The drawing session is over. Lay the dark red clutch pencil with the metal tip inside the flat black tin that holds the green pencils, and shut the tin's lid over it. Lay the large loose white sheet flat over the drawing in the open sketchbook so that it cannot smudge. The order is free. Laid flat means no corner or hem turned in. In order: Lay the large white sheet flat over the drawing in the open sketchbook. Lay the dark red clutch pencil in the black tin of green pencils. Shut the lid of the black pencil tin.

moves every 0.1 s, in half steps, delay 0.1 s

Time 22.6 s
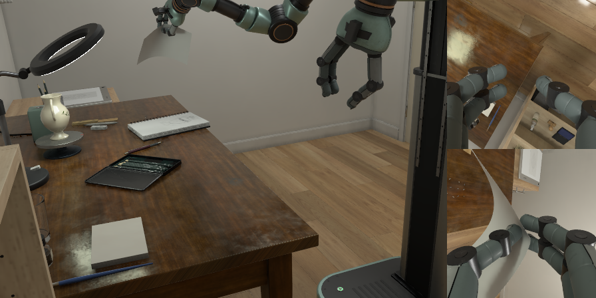C520 R447530644451547573474412539000t500492645i512506645m488506645e546532623 L548548437477594526561535429030t500524646i512477646m488477646e635524414

hold
hold
hold
R502500501 L502502500
R502510501e500512498 L502510500e500512500
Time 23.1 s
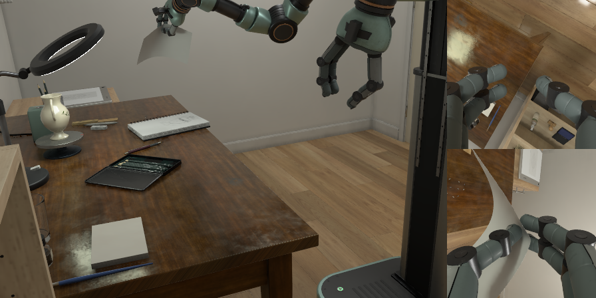C520 R447530644451547573474412539000t500492645i512506645m488506645e546532623 L548548437477594526561534429030t500524646i512477646m488477646e635524414

R502522501e499524496 L504522501e500524500
R502534500e497538497 L504532501e500536500
R502542500e499544496 L502542500e499546502
R502554500e501550496 L502554500e500552506
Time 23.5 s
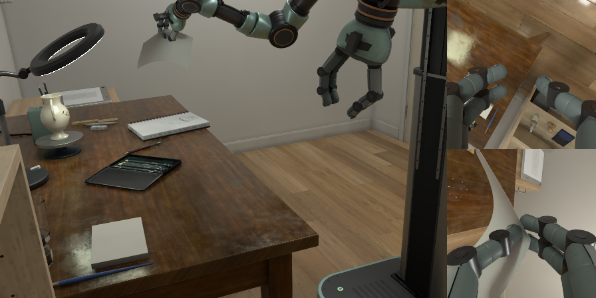C520 R447535644451547573474412539000t500492645i512506645m488506645e546536623 L548554437477594526561535429030t500524646i512477646m488477646e635528414

R502552501e501548498 L502554501e500552506
R502544501e500546498 L502546501e499548502
R502540501e498544499 L502540501e498546500
R504542501e500546498 L502542500e498546500
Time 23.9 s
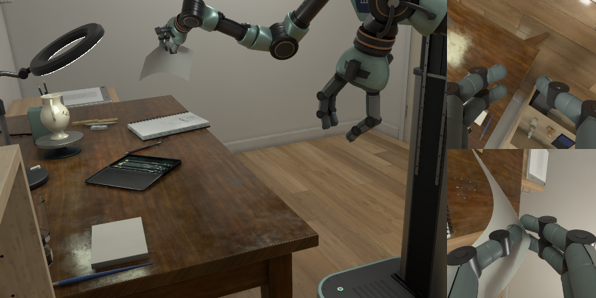C520 R447546644451547573474412539000t500492645i512506645m488506645e547546623 L548565437477594526561535429030t500524646i512477646m488477646e635538415

R502542500e500544498 L502542500e499546502
R502540500e499542496 L502540500e498544500
R502540500e499542496 L502540501e499544502
R502538501e498542499 L502538500e498542500
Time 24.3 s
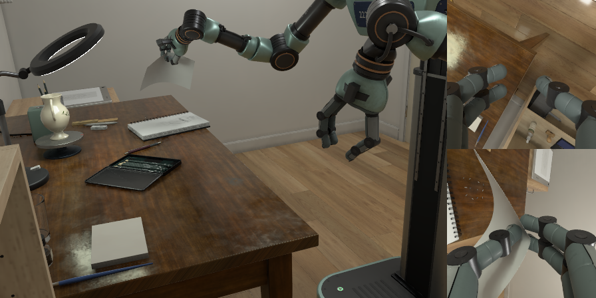C520 R447555644451547573474412539000t500492645i512506645m488506645e547555623 L548573437477594526561535429030t500524646i512477646m488477646e635547415

R502540501e498544499 L502540501e498546500
R502540501e498544499 L502540500e498544500
R502542500e500544498 L502542501e499546502
R502540501e500542498 L502540500e498544500
